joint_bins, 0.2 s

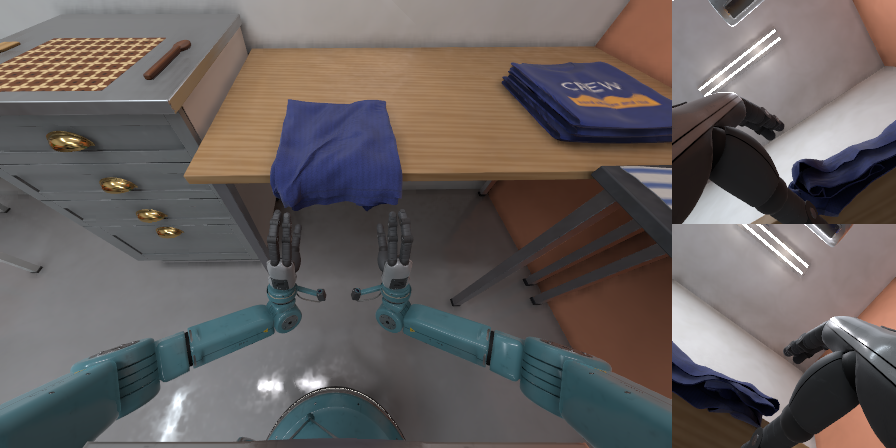R joints 42 24 -75 80 -129 -98 133, 515 -104 745, 90 11 42, -42 -6 91, 96, tips 15 -12 123, 21 104 125, 4 106 125. L joints 41 22 -73 78 -130 -96 133, 514 91 744, 90 -12 42, 42 -5 -91, 96, tips 15 13 123, 21 -106 124, 4 -106 126. Torso joints 83. Base. Head 0 55. Camera 253 0 1119, 57 0 -82, 0 -100 0

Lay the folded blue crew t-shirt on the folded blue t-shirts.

133 122 129 115 125 122 133 255 128 128 128 128 128 128 128 128 128 133 122 129 116 125 122 133 254 128 128 128 128 128 128 128 128 128 128 128 128 128 128 128
